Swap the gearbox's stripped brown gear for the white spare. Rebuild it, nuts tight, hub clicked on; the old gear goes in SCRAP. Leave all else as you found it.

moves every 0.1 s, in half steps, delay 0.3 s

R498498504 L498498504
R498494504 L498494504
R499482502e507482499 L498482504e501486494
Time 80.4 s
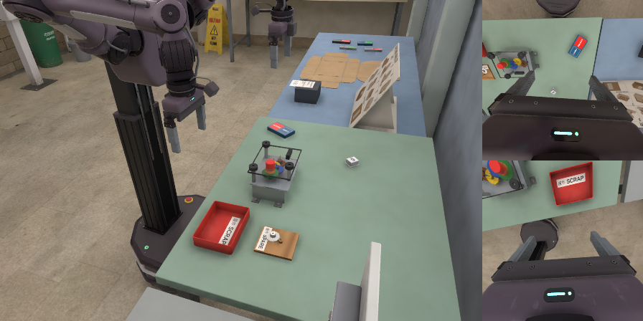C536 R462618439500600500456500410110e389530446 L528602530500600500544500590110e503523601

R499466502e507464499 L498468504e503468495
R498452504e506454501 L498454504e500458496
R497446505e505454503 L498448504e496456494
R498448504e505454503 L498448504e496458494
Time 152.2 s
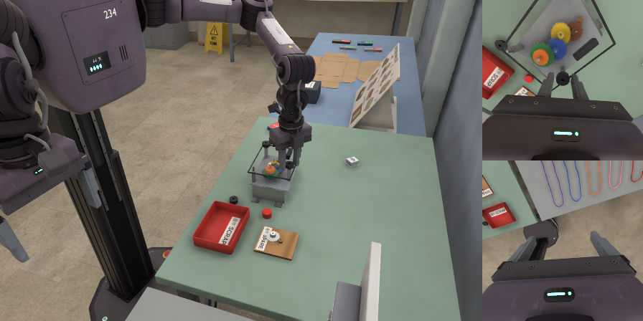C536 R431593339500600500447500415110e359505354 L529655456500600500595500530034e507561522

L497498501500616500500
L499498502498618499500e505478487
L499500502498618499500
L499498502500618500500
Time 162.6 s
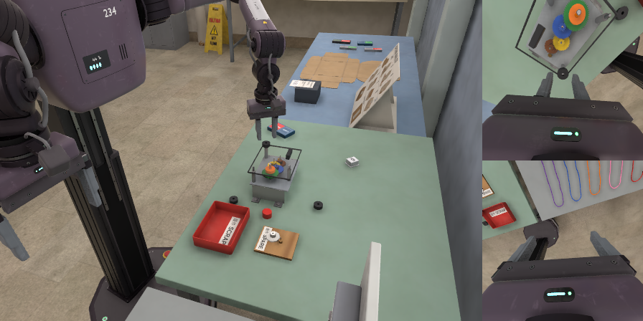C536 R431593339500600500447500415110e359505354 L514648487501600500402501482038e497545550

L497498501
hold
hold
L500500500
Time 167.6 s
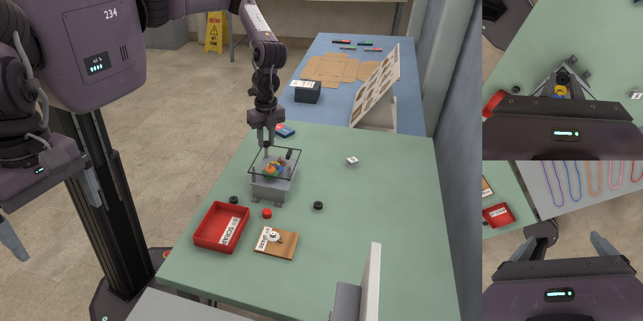C536 R431593339500600500447500415110e359505354 L514656487500600500589500545026e496555552

L496500500500398500510
L496500500500436500508
L496500500500476500500
hold
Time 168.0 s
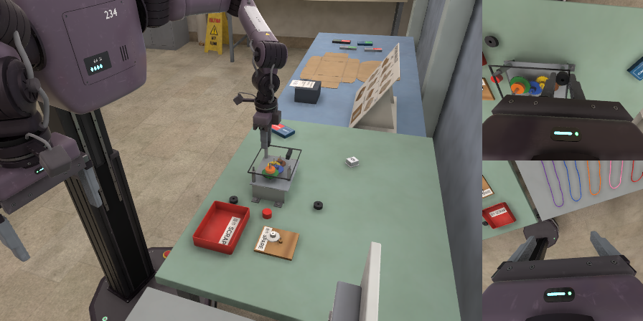C536 R431593339500600500447500415110e359505354 L514655487500600500526500596026e495556552

L498498499500508500500
L499498502500548500500
L499498502500592500500e505492494
L499498502500612500500
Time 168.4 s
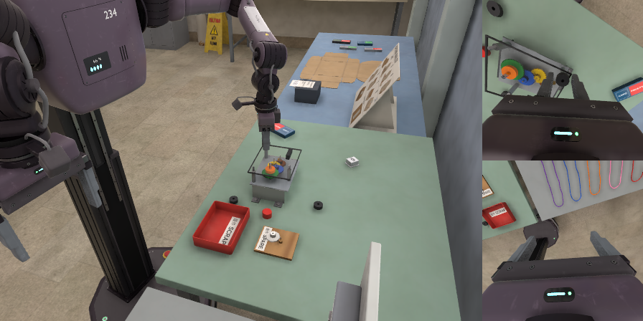C536 R431593339500600500447500415110e359505354 L513656487500600500498500600034e495556552

L499498502500618500500
L497500501500618500500
L497500501498616499500
L499498502498616499500e504494493
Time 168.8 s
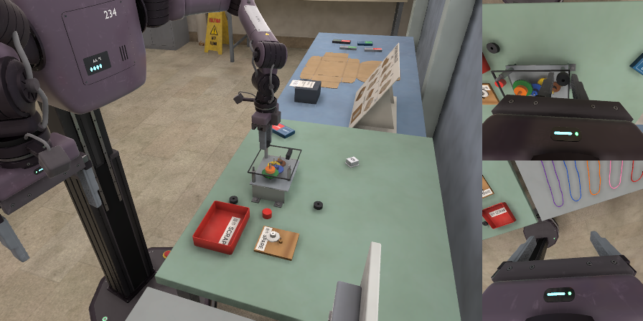C536 R431593339500600500447500415110e359505354 L513655487500600500553500585034e496555552

L499498502501618498500
L500498500501618498500
L497500501500616500500
L497498501500616500500e506490492
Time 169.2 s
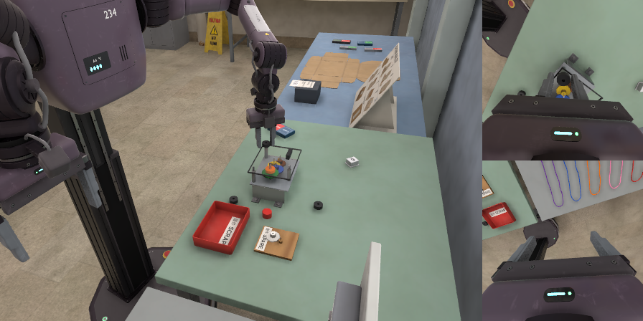C536 R431593339500600500447500415110e359505354 L513656487500600500599500513034e496554552

L499498502500616500500
L500498500500616500500
L497500501500618500500
L497500501500618500500
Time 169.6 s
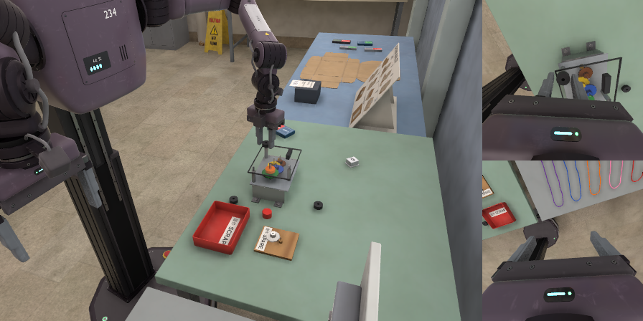C536 R431593339500600500447500415110e359505354 L513656487500600500573500431034e496553551

L497498501500616500500e504492496
L497498501500616500500
L499498502498616499500
L498500504500616500500e505490494
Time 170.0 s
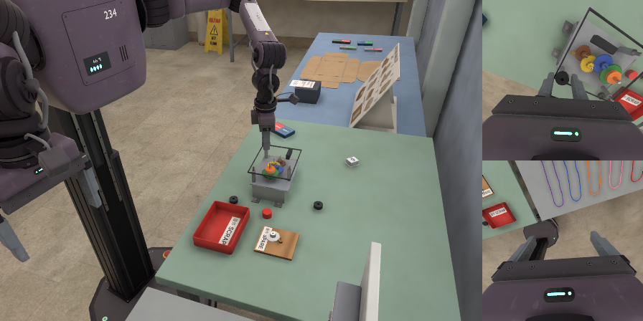C536 R431593339500600500447500415110e359505354 L513656487500600500492500400034e497552551

L499498502500616500500
L498498499500616500500
L497500501500618500500
L499498502500618500500e505492494
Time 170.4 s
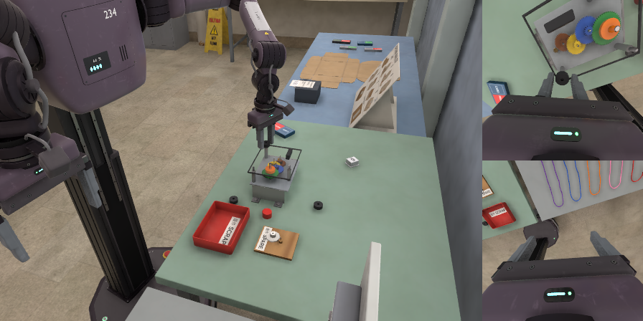C536 R431593339500600500447500415110e359505354 L513656487500600500418500442034e497550550

L499498502500608500466
L497498501500568500500
L497500501500524500500
hold
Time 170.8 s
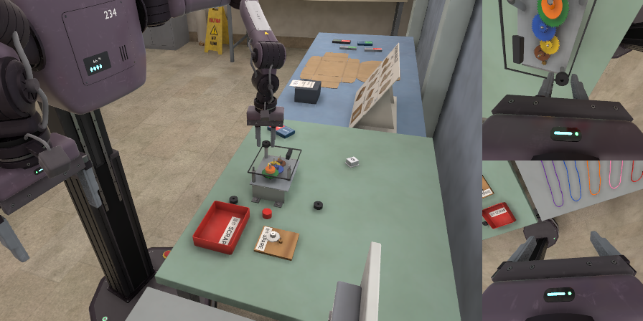C536 R431593339500600500447500415110e359505354 L513656487500600500401500516034e498549549

hold
hold
hold
hold
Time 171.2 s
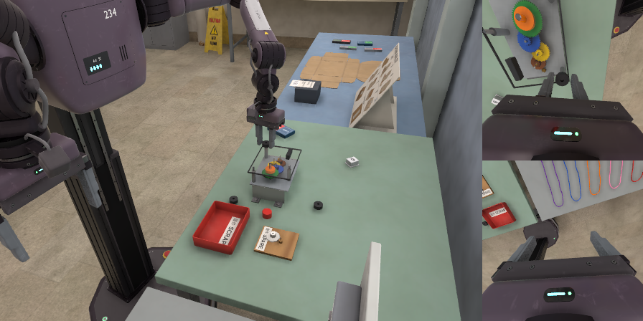C536 R431593339500600500447500415110e359505354 L513656487500600500416500554027e498549549

L497498501500450500500
L497498501500402500500e504504497
L496498503500386500500
L496498503500384500500
L496498503500382500500e501504503
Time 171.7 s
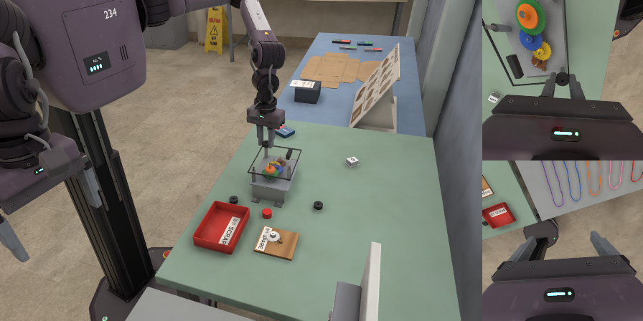C536 R431593339500600500447500415110e359505354 L513656487500600500409500541026e498549549

L496498503498384499500
L495498502500384500500
L495498502500382500500
L495498502500382500500e502506496
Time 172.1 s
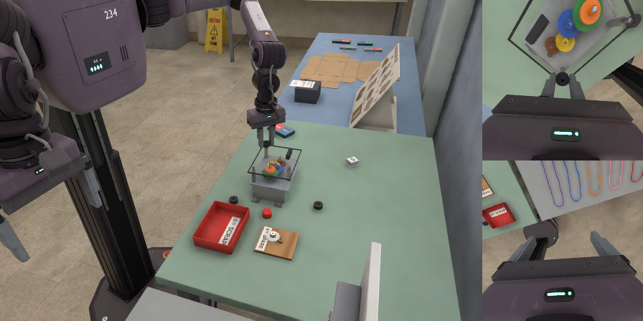C536 R431593339500600500447500415110e359505354 L514656487500600500410500457026e497550550

L495498502500384500500
L495498502500384500500
L494498499500384500500e502502501
L494498499500382500500
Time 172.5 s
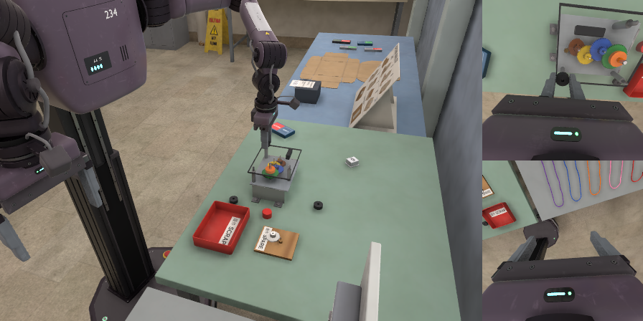C536 R431593339500600500447500415110e359505354 L514655487500600500477500403026e497552551

L494498499500384500500
L494498499500384500500
L494498499500382500500e502504496
L496498498498382499500
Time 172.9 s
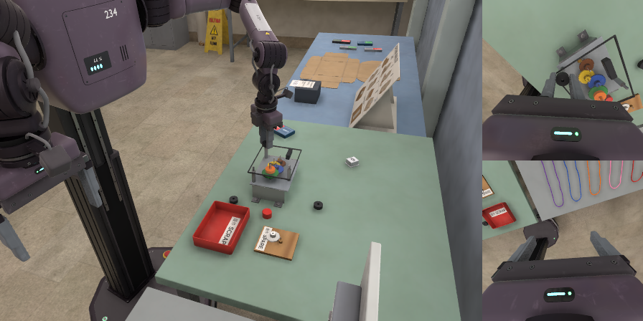C536 R431593339500600500447500415110e359505354 L514655487500600500560500420026e496553551

L496498498500384500500
L496498498500384500500
L496498498500384500500e503504495
L496498498500384500500
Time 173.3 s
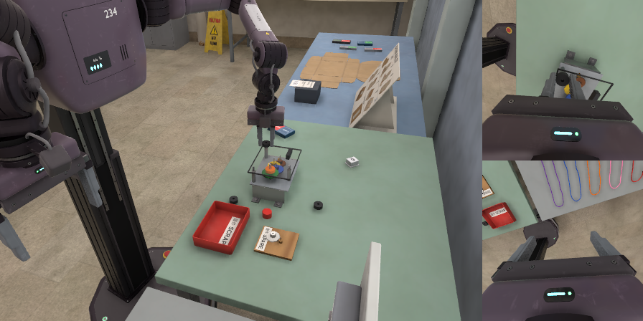C536 R431593339500600500447500415110e359505354 L514655487500600500600500496026e496554552

L496498498500384500500
L498498499500382500500
L498498499500390500510e503504495
L498498499501432498508
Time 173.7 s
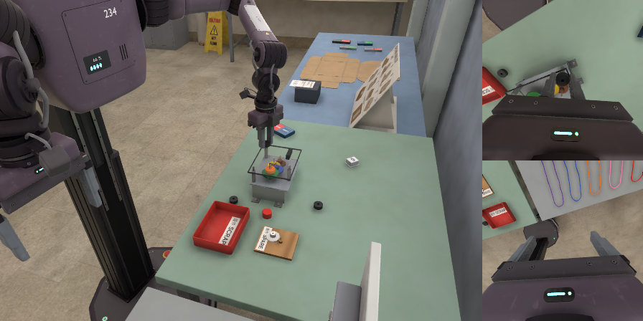C536 R431593339500600500447500415110e359505354 L513655487500600500567500575026e495555552

L498498499500476500500
L498498499500496500500
hold
hold
